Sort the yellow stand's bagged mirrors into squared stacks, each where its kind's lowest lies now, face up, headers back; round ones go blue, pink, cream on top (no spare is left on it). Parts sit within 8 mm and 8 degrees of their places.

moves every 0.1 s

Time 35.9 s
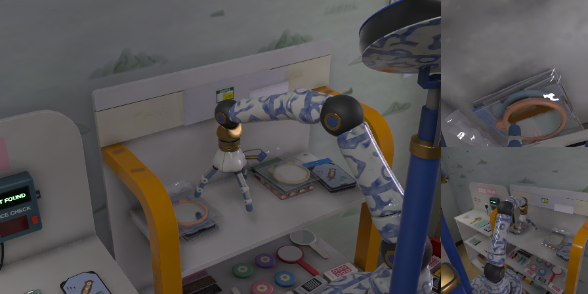C528 R500728590501600500454501411142t500408641i580546641m420546641e566644543

R453500466499498501500
R454500467500498501500
R458501470500498500500
R468505476
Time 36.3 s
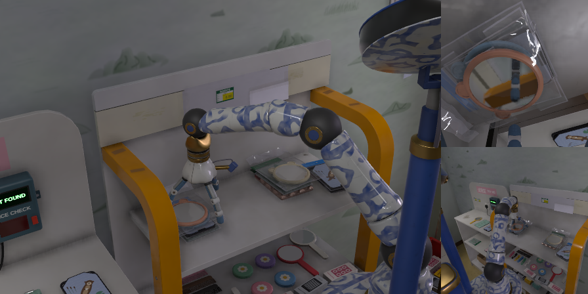C528 R481728577501600500457500410142t500408641i580546641m420546641e554651540

R480510486500499501500
R491511494
R498510499
R500506500
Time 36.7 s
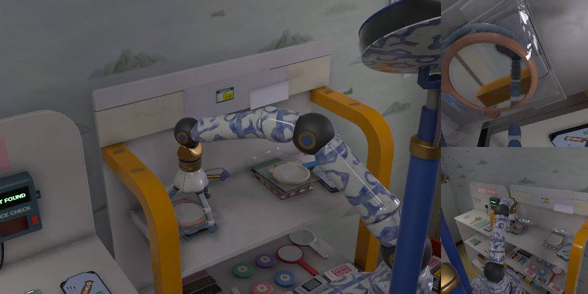C528 R477733574500600500457500410142t500408641i580546641m420546641e550654540

hold
hold
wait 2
R500504500t500505504i494497504m508495505
R500508500t500511506i489494506m512493506
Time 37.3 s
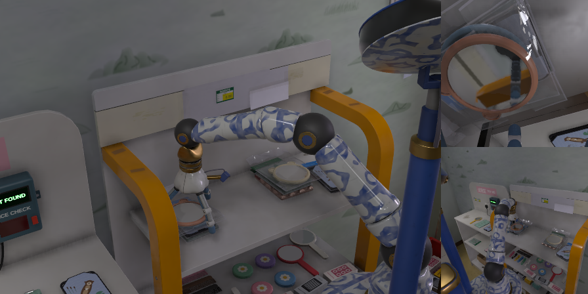C528 R477734574500600500457500410142t500409642i579545642m422545642e550654540

R500506500t500512505i489494505m513493505
Rt500511502i490494503m510494502
Ri491495500m509495500
Ri490494500m510494500
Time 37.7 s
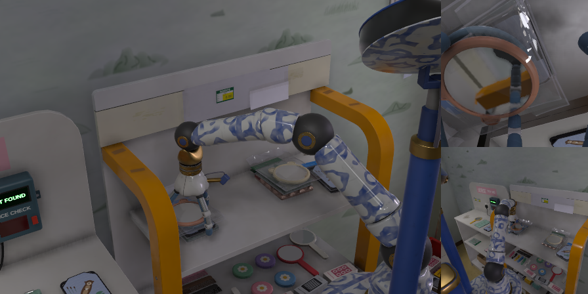C528 R477735574500600500457500410134t500423647i565537647m436537647e550654540

Ri494497500m499500500
Rt500498501i497499502m502497502
Rt500503503i493496503m508493503
Rt500506503i489493503m516490503
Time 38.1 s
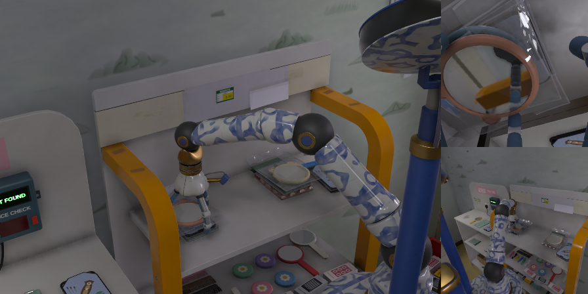C528 R477735574500600500457500410128t500421647i558534648m439535648e550654540

R501499500t500508502i490494502m513492502
R501497500t500514503i489494499m514490500
R500493500t500515503i492495499m511488500
R500489500t500515502m510485499
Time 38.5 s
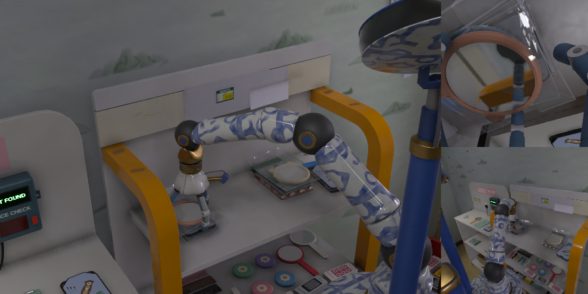C528 R477734574500600500457500410113t500423648i544526649m445537648e550654540

R500486500t500513502m510483500
R500484500
R500490500t501509502i502501499m508483501
Rt501507502i506503500m504486501
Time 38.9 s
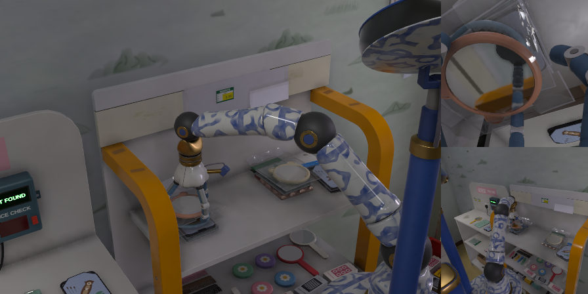C528 R477728574500600500457500410113t500423647i543525649m444536647e551653539

Rt501505501i508505499m503489501
Rt501504501i508505499m503492501
R501499500t501508502i503502499m506491501
R504497502t501513503i495497500m511488501
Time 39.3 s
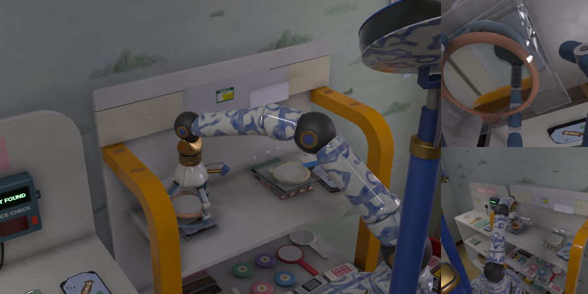C528 R477728574500600500457500410121t500422646i551529648m441535647e551653539

R510496507t501515503i491495500m514486501
R523497516500501500500t501514503
R535499525t501513503m513485501
R543499531500501500500t501510503i501501501m510485502
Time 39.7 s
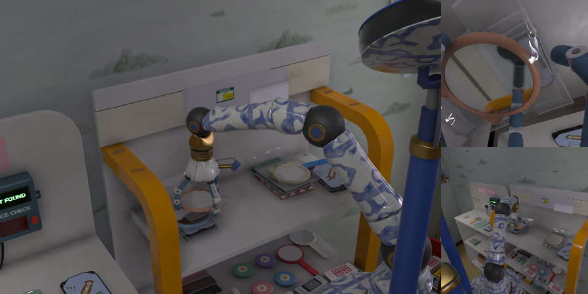C528 R484727579500600500457500410113t500423647i543525648m443535647e557648541

R547500534500502500500t501507502i506503500m506488501
R550500535t501506502i508505500m504491501
R549499535500502499500t501505501i508505499m503493500
R549499535t501508502i503502500m505492501
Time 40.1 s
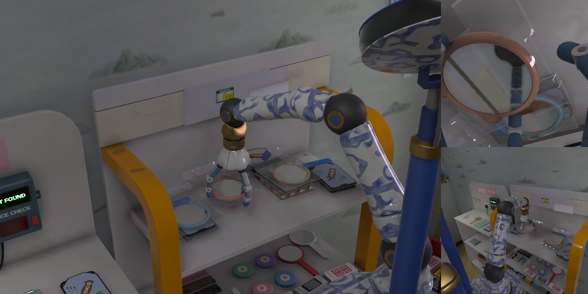C528 R506727593499600500455500411119t500422647i549528648m442535647e569643543

R549500535500501499500t501512503i496497501m511488502
R549500535500502500500t501514503i491495500m515486501
R548500534500502500500t501513503
R548499534500502499500t501513503i495497500m514485501
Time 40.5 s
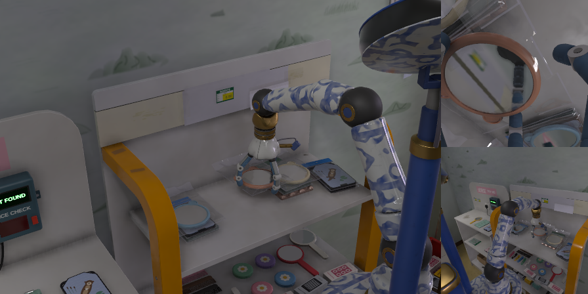C528 R530727609499600500452499412114t500423647i544526648m443536646e578641546

R549499535t501511502i499499500m511484501e511501509
R546500533500501499500t501508502i505502500m506486501
R539502528500502500500t501506502i508505500m504490501
R527505519t501505502i509505500m503492501
